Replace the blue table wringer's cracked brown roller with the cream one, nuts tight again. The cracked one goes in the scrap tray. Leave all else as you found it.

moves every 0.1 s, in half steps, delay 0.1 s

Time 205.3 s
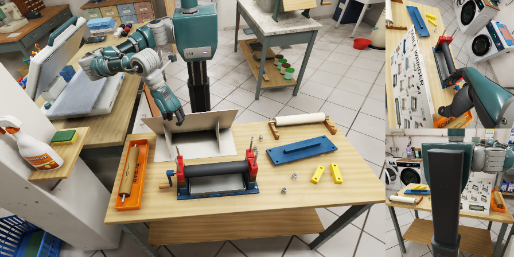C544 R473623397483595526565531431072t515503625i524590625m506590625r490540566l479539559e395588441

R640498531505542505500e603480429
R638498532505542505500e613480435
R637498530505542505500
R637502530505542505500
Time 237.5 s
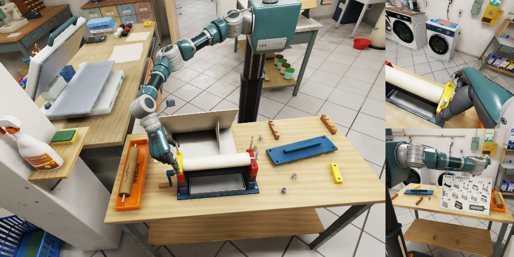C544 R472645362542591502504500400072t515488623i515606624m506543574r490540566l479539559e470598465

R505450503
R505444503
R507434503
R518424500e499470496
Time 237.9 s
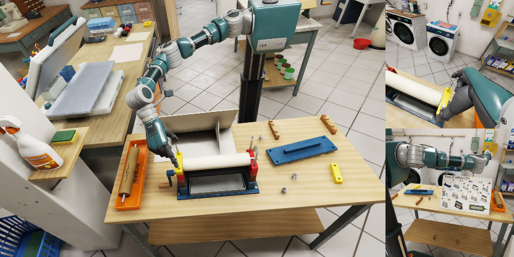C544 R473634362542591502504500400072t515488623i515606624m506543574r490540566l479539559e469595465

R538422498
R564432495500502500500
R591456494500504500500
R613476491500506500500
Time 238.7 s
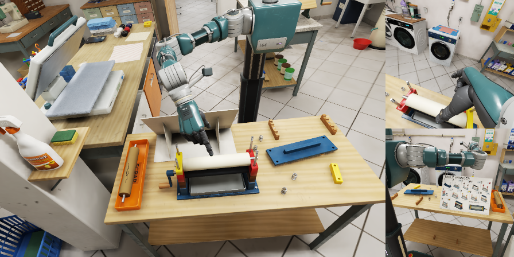C544 R506618358542591500499500400072t515488623i515606624m506543574r490540566l479539559e470589463

R636498488500506498500
R633500489500506500500
R631506491500506500500
R629514494500506500500
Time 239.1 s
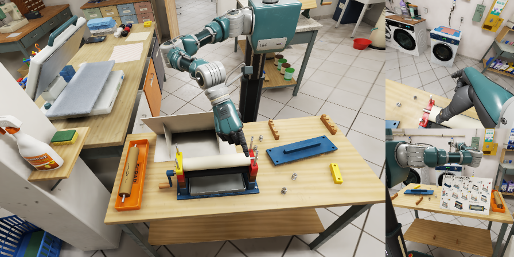C544 R533619355542591498495500400072t515488623i515606624m506543574r490540566l479539559e475588454

R626524498500506500500
R623536503498506500500e546510454
R620544506498506498500
R615554511
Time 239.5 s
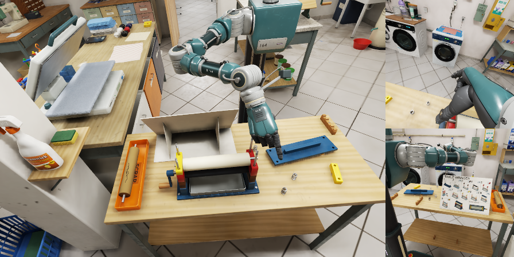C544 R558625354542591496491500400072t515488623i515606624m506543574r490540566l479539559e484590444

R613562515500504500500
R610570518500506500500
R610574518500506500500e566542464
R608578520500506500500e571542467
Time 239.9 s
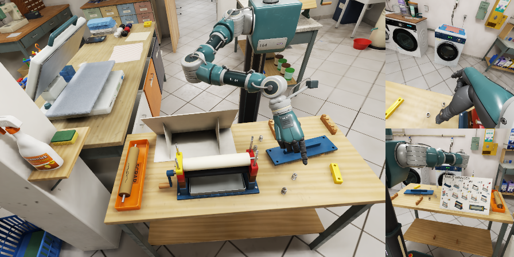C544 R578636356542591495488500401072t515488623i515606624m506543574r490540566l479539559e496597436

R608576519500506500500e577544470
R606578521500506500500e583550475
R606578521498506500500e588552480
R606578521498506500500e593550485
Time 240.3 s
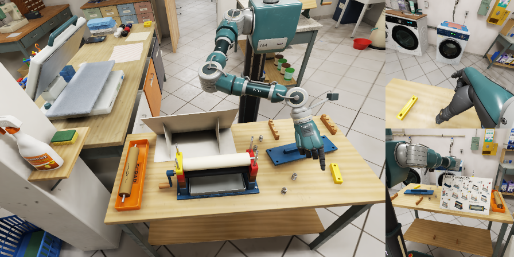C544 R602654360542591494484501401072t515488623i515606624m506543574r490540566l479539559e511606429

R608576519498506500500e598550492
R608578519500506500500e604546497
R606578519500506500500
R590580518
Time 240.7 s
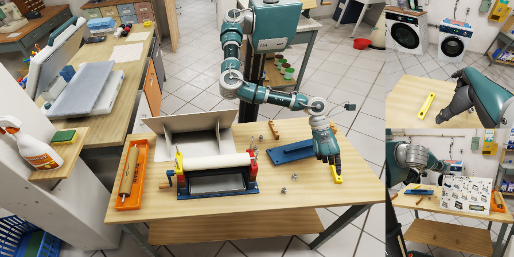C544 R621668362541591492480500402072t515488623i515606624m506543574r490540566l479539559e531616427

R566584515
R538578508498502500500
R517564505e538524515
R505540503
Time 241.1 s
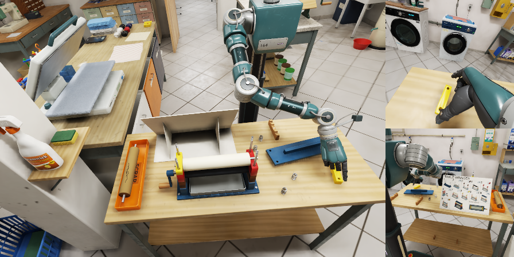C544 R635686365541591491478500402072t515488623i515606624m506543574r490540566l479539559e547624431

hold
R500504502
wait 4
R498498502
hold
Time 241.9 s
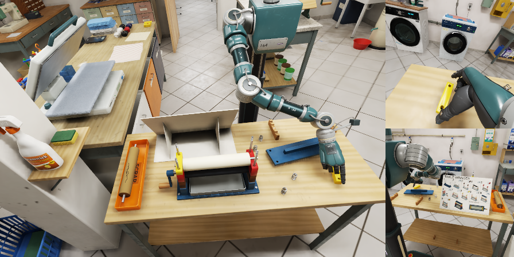C544 R636690365541591490478500403072t515488623i515606624m506543574r490540566l479539559e550626432

R498498500
hold
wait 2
R503520504
R503540505
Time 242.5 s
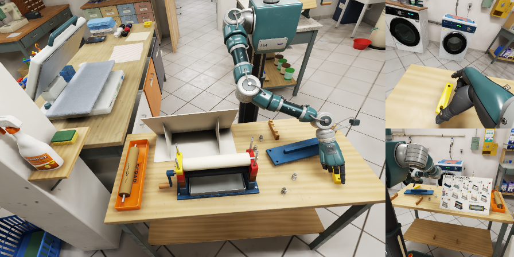C544 R635690365541591490478500403072t515488623i515606624m506543574r490540566l479539559e549626432

R504546507
R501532504t500503501i500497501
R503516504t500508502i499492502
Rt500512501i500489501
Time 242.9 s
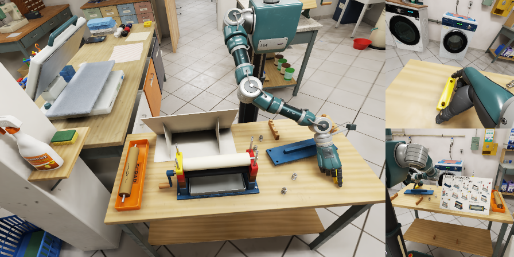C544 R636697365541591490478500403072t515488623i515606624m506543574r490540566l479539559e552629434

Rt500506502i500494502
Rt500512502i500485503m500500498r500500498l500500498
Rt501523503i501473503m500500497r500500497
Rt501528503i501468502m500500497r500500497l501500497
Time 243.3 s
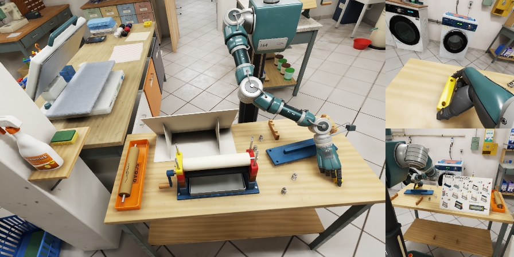C544 R636698365541591490478500403063t515494625i515600625m506543573r490540566l479539559e553630435

R500500502t501528503i501471502m500500497r500500497
R500498502m500500497r500500497l501501498
R500486502m500500497r500500497l500500498
R498470500m500500497r500500497l500500498
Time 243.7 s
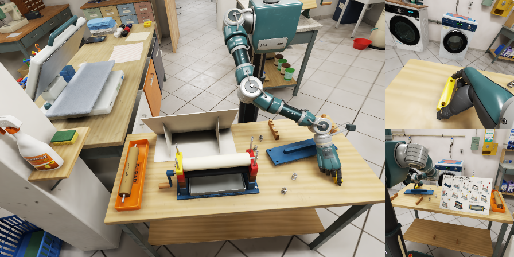C544 R636698365541591490478499403061t515494625i515597626m506543570r490540562l479539556e552630435

R496446501e480474482
R488428502m500500497r500501497l500501498e467466478
R467412501500498500500e442462475
R443406500502496500500e418460478
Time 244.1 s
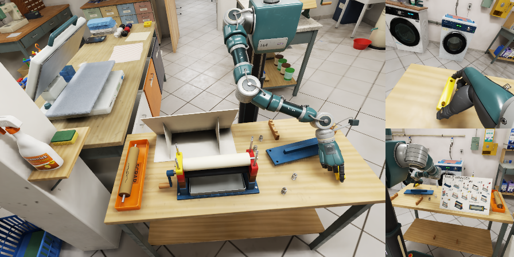C544 R635690365541591490478500403061t515495625i515597626m506543566r490540559l479540554e548626432

R416408499502492500500t500528503m500501498r500501499l500501499e396454483
R400410500500490500500e386450493
R392414500500490500500e384448502
R392412500500492500500i501472502m500501500r499501499e388448511
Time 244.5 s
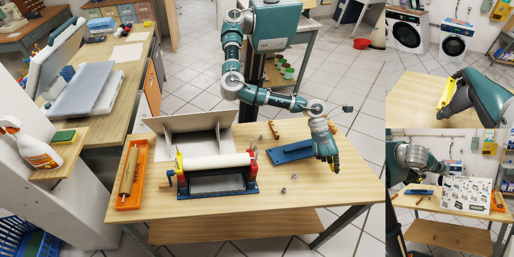C544 R620670365542591492482500402062t515494625i515597626m506544563r490542557l478541552e529617428

R391414498502492500500e393446518
R394414500502490500500e397442525
R394414500500490500500e406442530
R396414499500490502500e412444537
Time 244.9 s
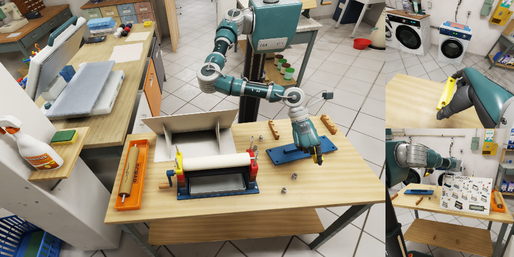C544 R598653365542590495488500401062t515494625i516597626m506545563r490542556l478542551e507606432

R393414498500492502500e419446541
R393414498500492500500e424448546
R392420500500492500500
R392428500500490500500
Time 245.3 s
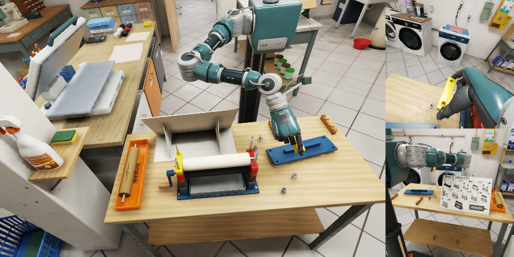C544 R576636364542591497494500400062t515494625i516597626m506545563r489542556l478542551e490595440

R384448500502490502500
R379468498502492500500
R384492500500492500500
R400508500500492500500e465500548
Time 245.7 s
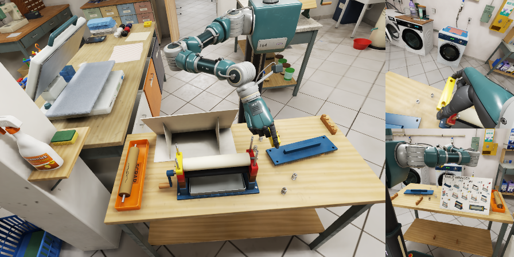C544 R552624364542591500500500400062t515494625i516597626m506545563r489542556l478542551e477590452

R434524499e480504531
R471530500t502528503r500501499e491504514
R496524503e498506502
hold
